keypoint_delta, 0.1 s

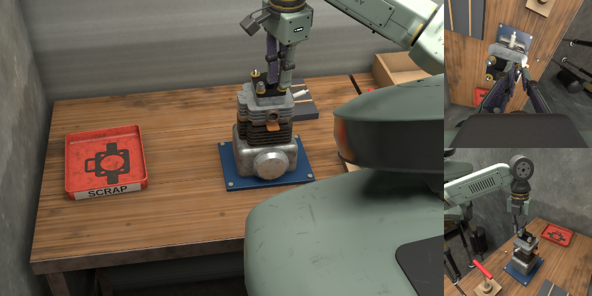R 103 597 878, 0 100 0, 43 0 -90, 13. Base. Camera 846, -1 66 75, 100 2 0

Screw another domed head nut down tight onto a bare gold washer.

R500500501516500498483500502 B500500500
